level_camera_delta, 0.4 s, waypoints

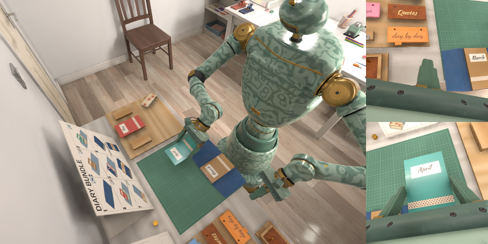R 7 791 471, -55 74 -39, -57 1 82, 89. L 272 780 248, -63 74 -23, -34 0 94, 0. Base. Camera 870, 0 79 62, 100 0 0

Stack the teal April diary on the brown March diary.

R627512456500500500493 L500500500500500500500
